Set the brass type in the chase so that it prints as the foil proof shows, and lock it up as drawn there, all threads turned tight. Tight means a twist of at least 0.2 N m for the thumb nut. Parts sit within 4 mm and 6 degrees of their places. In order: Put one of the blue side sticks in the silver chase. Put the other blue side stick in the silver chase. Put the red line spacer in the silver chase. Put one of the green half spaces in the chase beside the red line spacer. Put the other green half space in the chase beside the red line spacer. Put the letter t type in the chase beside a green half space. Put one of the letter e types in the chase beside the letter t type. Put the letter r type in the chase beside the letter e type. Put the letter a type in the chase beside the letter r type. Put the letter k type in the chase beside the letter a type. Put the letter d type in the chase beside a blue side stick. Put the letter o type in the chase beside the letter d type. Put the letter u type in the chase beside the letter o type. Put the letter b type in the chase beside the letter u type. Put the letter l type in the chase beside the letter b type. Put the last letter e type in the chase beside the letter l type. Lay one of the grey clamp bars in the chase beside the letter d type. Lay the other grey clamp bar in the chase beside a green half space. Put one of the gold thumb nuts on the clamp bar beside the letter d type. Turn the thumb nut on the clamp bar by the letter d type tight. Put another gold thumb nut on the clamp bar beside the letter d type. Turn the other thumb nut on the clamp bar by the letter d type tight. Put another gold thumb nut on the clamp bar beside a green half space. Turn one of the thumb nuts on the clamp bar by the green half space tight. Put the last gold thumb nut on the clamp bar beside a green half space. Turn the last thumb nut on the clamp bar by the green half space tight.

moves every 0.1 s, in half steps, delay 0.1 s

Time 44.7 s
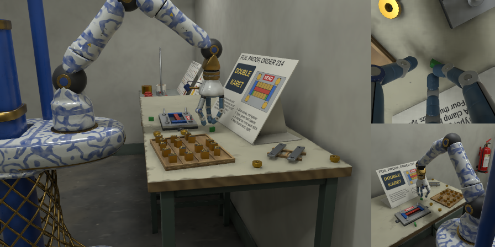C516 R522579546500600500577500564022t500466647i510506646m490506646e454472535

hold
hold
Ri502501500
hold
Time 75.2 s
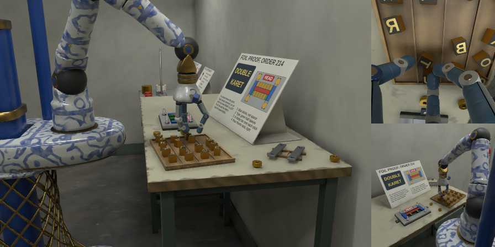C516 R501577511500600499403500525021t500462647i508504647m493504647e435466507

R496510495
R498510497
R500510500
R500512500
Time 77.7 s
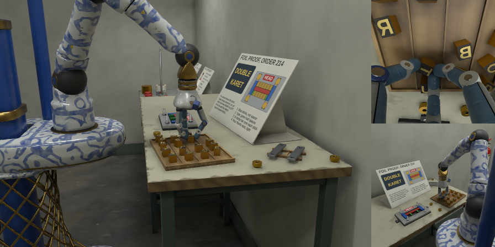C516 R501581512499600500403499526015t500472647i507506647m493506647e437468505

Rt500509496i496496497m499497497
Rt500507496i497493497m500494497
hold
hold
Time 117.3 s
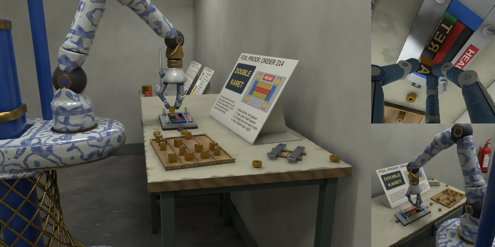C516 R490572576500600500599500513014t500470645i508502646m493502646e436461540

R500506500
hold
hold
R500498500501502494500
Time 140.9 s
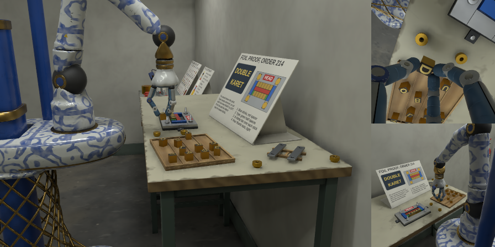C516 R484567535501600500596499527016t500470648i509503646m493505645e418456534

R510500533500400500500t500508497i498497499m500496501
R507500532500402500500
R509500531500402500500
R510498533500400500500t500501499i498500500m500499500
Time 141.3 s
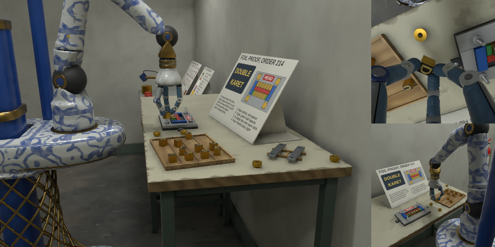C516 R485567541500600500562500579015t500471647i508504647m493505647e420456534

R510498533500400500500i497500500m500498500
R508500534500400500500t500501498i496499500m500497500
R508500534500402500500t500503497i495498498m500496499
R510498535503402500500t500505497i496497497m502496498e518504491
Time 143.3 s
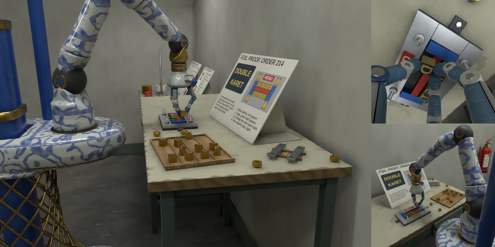C516 R494574571500600500401500487015t500472647i510504646m495506646e440464531

R505504504506522498500
R507504502507520500500
R504504502504510499500
R500504500
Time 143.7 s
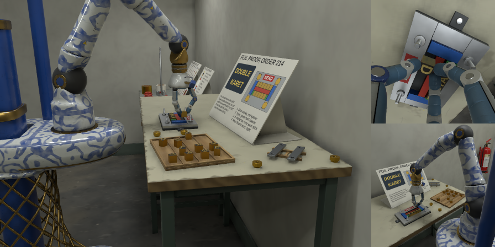C516 R495575571501600504400501499015t500472647i510504646m495506646e441464530

R498506501
R500510500
R500512500
R499510498
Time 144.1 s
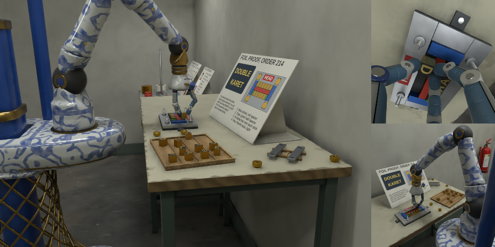C516 R495577572502600504400502499015t500472647i510504646m495506646e442464530

R494508499
R492506499
R494506499
R499506498
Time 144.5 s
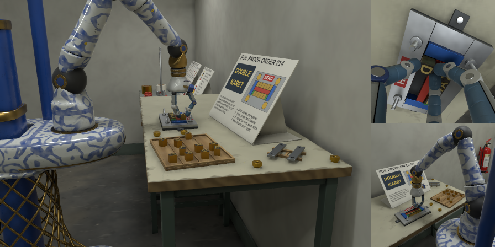C516 R494578571502600504400502499015t500472647i510504646m495506646e442465530

R500506497
R499506496
hold
R500502497
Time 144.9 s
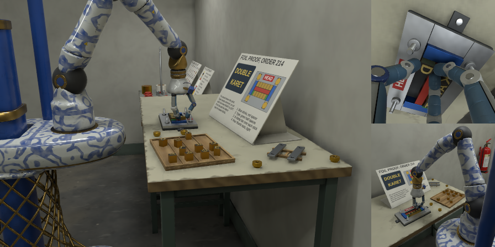C516 R494580571502600504400502499015t500472647i510504646m495506646e443465530

hold
hold
hold
Rt500486500i495500500m501500500
Rt500484499i493500500m501500500
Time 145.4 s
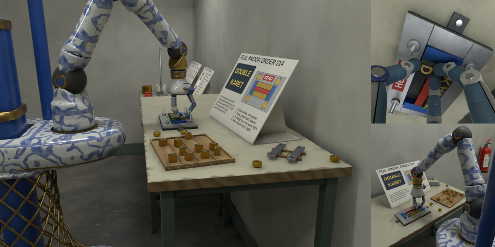C516 R494580570502600504400502499015t500471647i510504646m495506646e443465530

Rt500484499i491500500m500501500
R498500501t500494500i497500500m500499500
Rt500503501i499500499m500499500
Rt500506501i501500498m501498499
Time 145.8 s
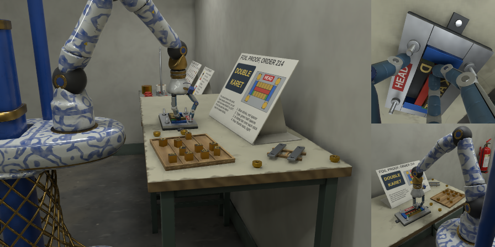C516 R494580570502600504400502499025t500455646i506504648m493506647e443465530

Rt500506500i501500498
hold
Ri500501500m500499500
Ri499500500
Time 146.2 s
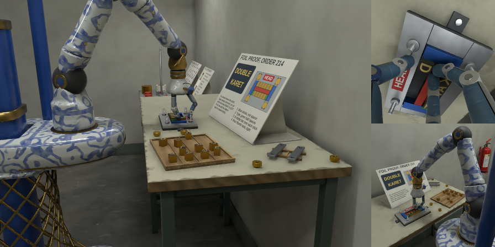C516 R494580571502600504400502499021t500462646i507504646m492505647e443465530

hold
Ri499500500
Rm501498499
R499498498m502497499
R499492498
R499478498m503497498
R498464497500504500500m501500499
R495452481498522501500m500501500
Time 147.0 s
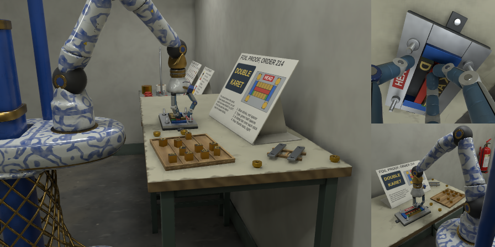C516 R493577570502600504400502500020t500462646i508504647m493502646e439463530

R493448468500544503500
R490460455501568504500
R490478447501586504500m500501500
R490492447501594504500
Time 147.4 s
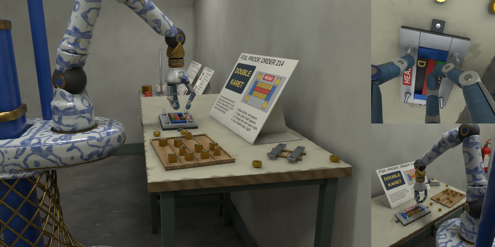C516 R492568564502600504404501529020t500462646i507504647m493503646e431459531

R489498450501596504500
R490500455501598504500
R492500456498598504500
R491500459498596504500
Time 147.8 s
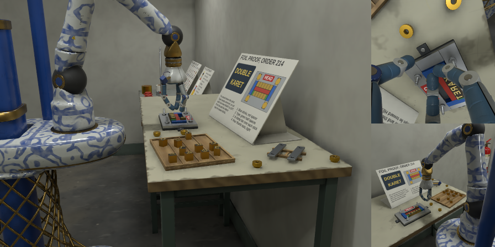C516 R490567552502600504454497589021t500462646i507504647m492504647e424457532

R492500463500596503500
R492500463501596504500
R492500463501596504500
R492500463498596504500
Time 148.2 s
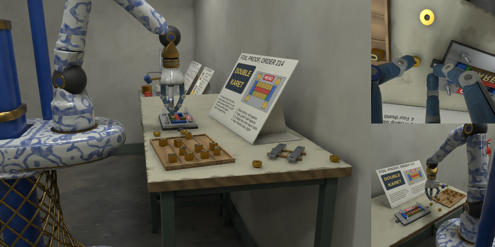C516 R488567544501600504523496597021t500462646i507504647m492504647e421456533

R493498465498596504500
R494498466500596503500
R493500465500598503500
R493500465500598503500
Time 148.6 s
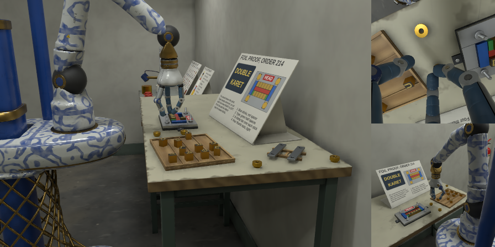C516 R486567537501600503581498559021t500462646i507504647m492504647e420456533

R493500465500598503500
R493500465498596501500
R492500463498598501500
R493500465500596503500
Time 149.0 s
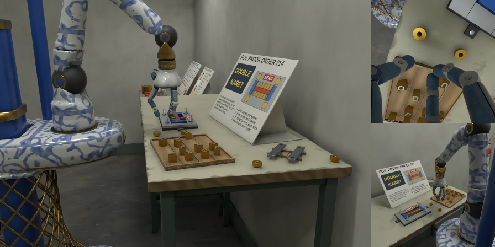C516 R485567529501600502600499491021t500462646i507504647m492504647e419456532

R493500465500596503500
R492500463498598501500
R491498462498598501500
R491498462498596501500
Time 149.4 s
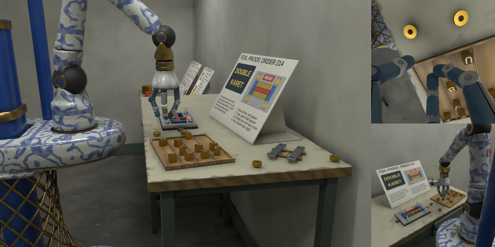C516 R483567521501600501569500428021t500462646i507504647m492504647e418456532

R491500459498596501500
R492500456498598501500
R491500452498598501500
R489504450498592501500
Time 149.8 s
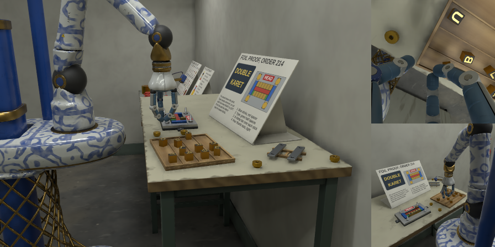C516 R481567512501600501505501400021t500462646i507504647m492504647e418456530

R490512447498588501500
R492522456498572501500
R494530466498556501500
R495532481499530498500
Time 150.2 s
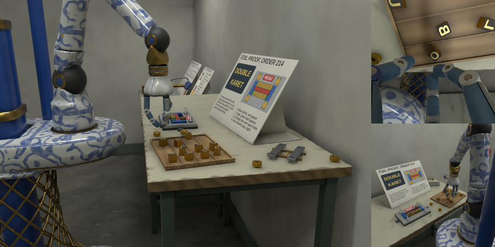C516 R479570503500600500453500412021t500462646i507504647m492504647e421456528

R497530492499510498500
R499518498
hold
hold
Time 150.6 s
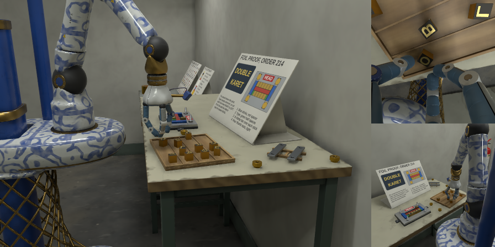C516 R479576500500600500441500419021t500462646i507504647m492504647e425458527

hold
R501506502500502500500
R501512502500506500500e507504490
R501520502501510502500
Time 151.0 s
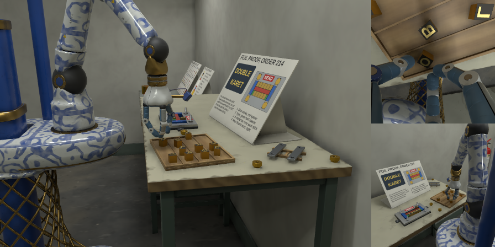C516 R479577501500600500440500420021t500462646i507504647m492504647e425458526

R500522500501510502500
R501520502
R500514500
hold
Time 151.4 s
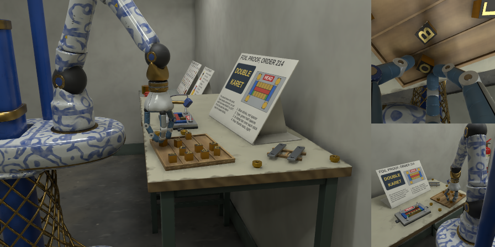C516 R479581501500600501436500423021t500462646i507504647m492504647e428459524

Rm501500500
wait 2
Rt500510500
hold
Rt500508500
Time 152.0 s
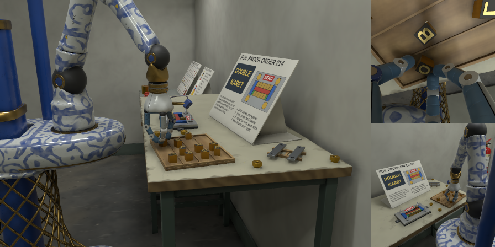C516 R479581501500600500436500423017t500467647i507504647m493504647e428459524

Rt500504500
Rt500506500
Rt500508499m501499499
Rt500509498i499498500
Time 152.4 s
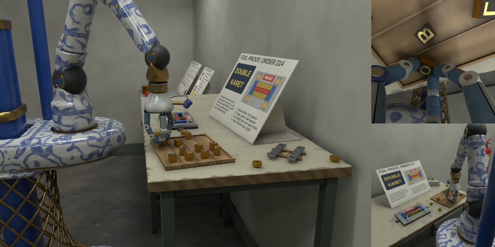C516 R479581501500600501436500423015t500471648i507505647m493505647e428459524

Rt500508496i499497499m502497498
Ri498495499m502495498
Rt500506495i498493498m502494498
hold
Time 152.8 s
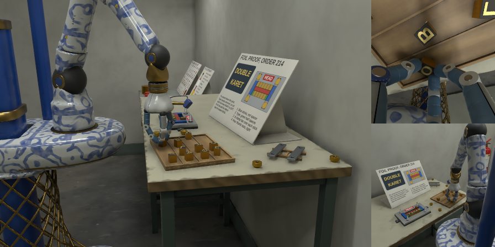C516 R479581501500600500436500423015t500473646i507506647m493506647e428459524

hold
R500482500
R500462503500496500500
R502444516500478500500
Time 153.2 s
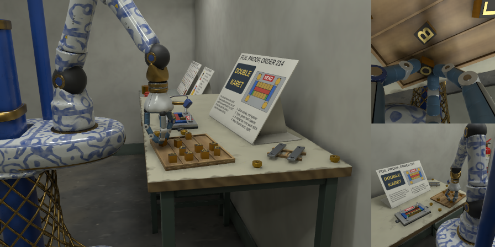C516 R479579501500600500436500423014t500472645i507504647m493504647e426458525

R505438529500454500500
R507452542500428500500
R511472550500410500500
R513488553500402500500
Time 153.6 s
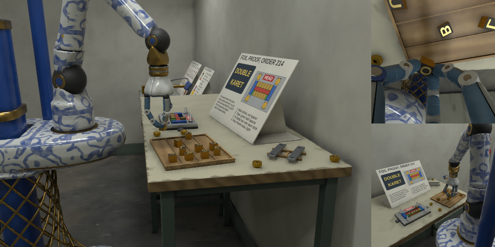C516 R480568508500600500472500404014t500472645i507504647m493504647e418456530

R510494553501402502500
R508498547503402500500
R508500544503402500500
R507500542502400499500
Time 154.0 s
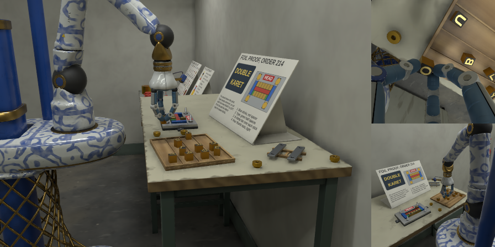C516 R482567517500600500534500406014t500472645i507504647m493504647e418456531

R509500541500400500500
R508500540501398502500
R508500540503400500500
R506500538503400500500
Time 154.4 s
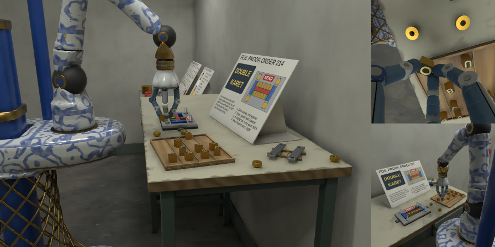C516 R484567527500600500593500462014t500472645i507504647m493504647e419456532

R506498538502400499500
R508498537500400500500
R507500535500400500500
R507500535501400502500
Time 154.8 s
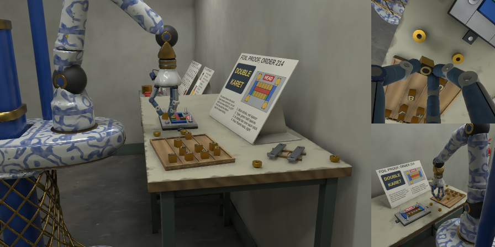C516 R485567534500600500597500525014t500472645i507504647m493504647e420456533

R506500538503400500500
R506500538502400499500
R506498538500400500500
R508498537500402500500
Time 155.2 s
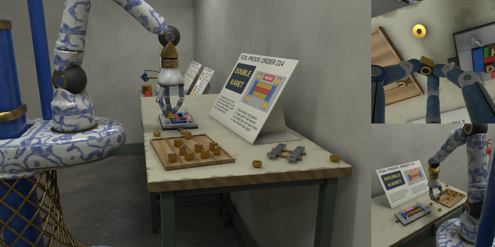C516 R487567543500600500546500589014t500472645i507504647m493504647e422456534

R508500537500400500500e515504493
R508500540501400502500
R508500540501400502500
R507500542502400499500
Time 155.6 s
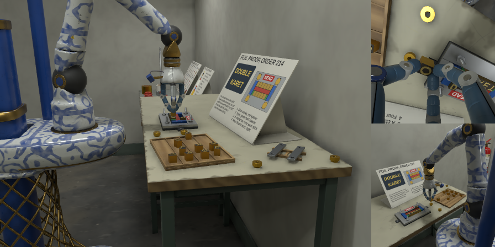C516 R488567550500600500484500599014t500472645i507504647m493504647e425457533

R507498545502402499500
R508498547502400499500
R511500550500402500500
R510502553500404500500
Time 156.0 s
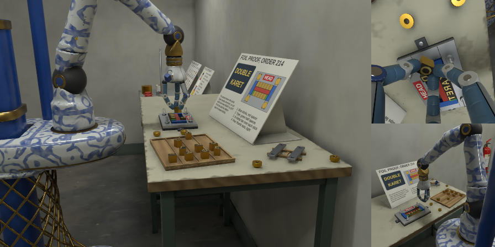C516 R490567561500600500416500555014t500472645i507504647m493504647e430459532

R510504555501408502500
R509512551503424500500
R508522544502442499500
R505526529502468499500
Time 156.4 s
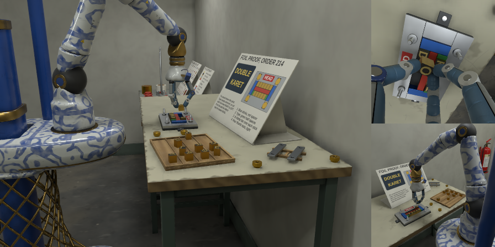C516 R492569571499600500400499501014t500472645i507504647m493504647e437462532

R503526513
R500516503
R500506500
hold
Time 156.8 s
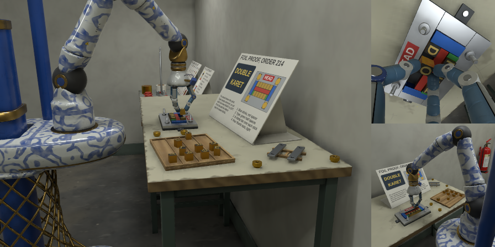C516 R493574575500600500401500487014t500472645i507504647m493504647e442464532

hold
R502502499496500505500
R504504499495498516500
R507508500495498519500
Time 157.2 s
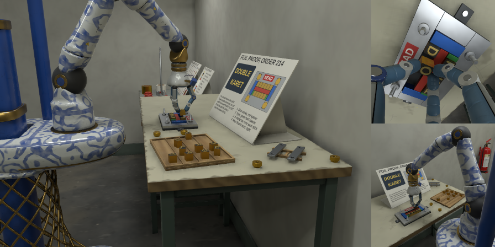C516 R493574575497600499401497487014t500472645i507504647m493504647e443465532

R506510501
R500510500
R498510501500500500500
R498510501
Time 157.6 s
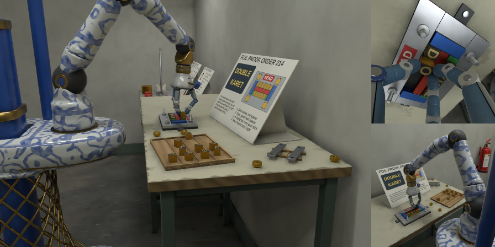C516 R494577575490599497401490486014t500472645i507504647m493504647e449469532

R497508500
R496506498
R499506498
R499508498
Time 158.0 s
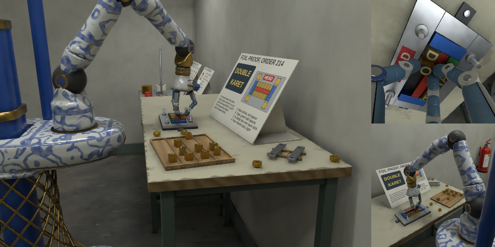C516 R493578575490599497401490486014t500472645i507504647m493504647e450469532

R500508497
R500506497
R500504497
hold
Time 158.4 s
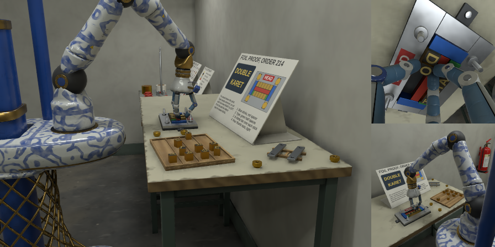C516 R493580575490599497401490486014t500472645i507504647m493504647e451470532

R499500498
hold
hold
Rt500491500i499500499m501499500
Rt500486500
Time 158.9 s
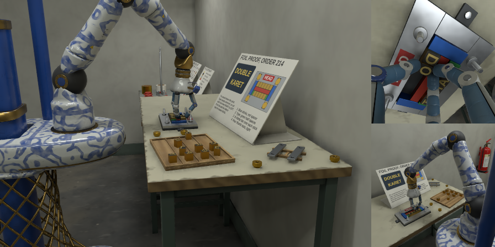C516 R493580574490599497401490486015t500470645i507504647m493504647e451470532

Rt500483500i499500498
Rt500494500i499500499
Rt500502501
Rt500507501i500500501m501500499
